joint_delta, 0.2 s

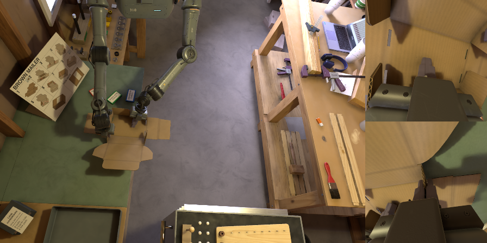R joints 50 2 2 35 -9 -89 16, 668 -259 915, -5 1 -100, -15 -99 0, 7. L joints 55 0 -75 51 -41 -29 107, 600 -111 879, 36 -35 -87, -16 -94 31, 0. Torso joints 532. Base. Camera 1219 -97 2238, -41 19 -89, 14 98 15

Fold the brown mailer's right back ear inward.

R492501500513500497502493 L496498496494503501498500 B500500500
